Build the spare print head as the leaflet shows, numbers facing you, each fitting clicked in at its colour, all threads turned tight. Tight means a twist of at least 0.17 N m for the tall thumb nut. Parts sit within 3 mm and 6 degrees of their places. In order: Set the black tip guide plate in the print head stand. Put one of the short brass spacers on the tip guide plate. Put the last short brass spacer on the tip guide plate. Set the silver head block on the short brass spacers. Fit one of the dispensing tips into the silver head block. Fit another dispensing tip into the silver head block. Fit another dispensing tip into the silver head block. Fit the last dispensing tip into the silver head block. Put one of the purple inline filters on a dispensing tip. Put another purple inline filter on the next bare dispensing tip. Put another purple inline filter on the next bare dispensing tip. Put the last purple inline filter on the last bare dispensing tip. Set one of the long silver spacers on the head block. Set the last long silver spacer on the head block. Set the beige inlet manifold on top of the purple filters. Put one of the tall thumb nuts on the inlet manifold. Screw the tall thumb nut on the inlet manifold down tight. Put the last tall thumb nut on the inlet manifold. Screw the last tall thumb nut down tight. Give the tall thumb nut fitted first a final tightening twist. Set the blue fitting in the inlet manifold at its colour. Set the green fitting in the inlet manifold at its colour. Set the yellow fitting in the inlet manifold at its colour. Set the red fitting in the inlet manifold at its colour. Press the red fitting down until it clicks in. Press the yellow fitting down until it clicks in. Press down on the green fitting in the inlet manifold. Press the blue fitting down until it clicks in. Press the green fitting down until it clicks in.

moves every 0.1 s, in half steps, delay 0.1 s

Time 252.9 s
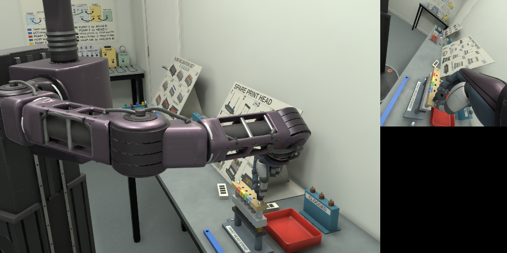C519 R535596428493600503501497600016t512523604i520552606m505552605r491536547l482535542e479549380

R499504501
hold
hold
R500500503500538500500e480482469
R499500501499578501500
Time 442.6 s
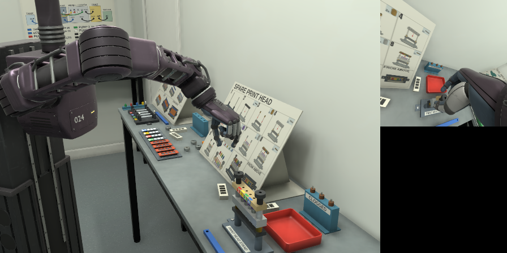C519 R521583470500600500596500472013t513521605i513557605m505536562r492534555l482533550e460519418

B486547561
B485551566
B484555571
B482560576
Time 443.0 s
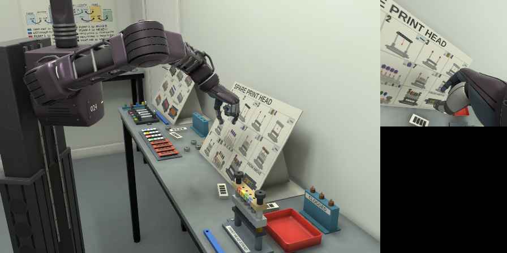C519 R525583516500600500600500491013t513521605i513557605m505536562r492534555l482533550e475519452

B481561578
B481563580
B480565583
B479566585
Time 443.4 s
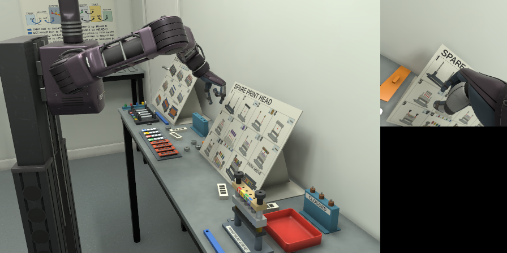C519 R516583581500600500598500517013t513521605i513557605m505536562r492534555l482533550e484519512

B479565585
B480565585
B480565584
B480564581
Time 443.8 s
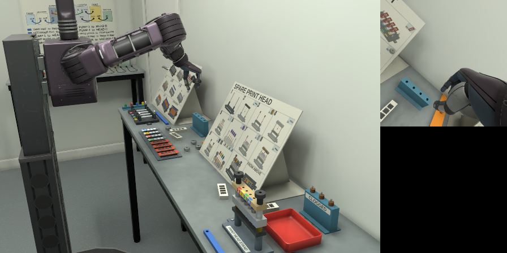C519 R495583631500600500592500539013t513521605i513557605m505536562r492534555l482533550e481519550

B481562578
B482559575
B484554571
B485550565
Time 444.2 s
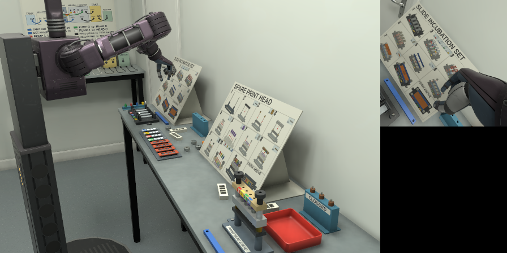C519 R462583678500600500581500559013t513521605i513557605m505536562r492534555l482533550e467519597

B486548561
B488543555
B490537548
B491532541
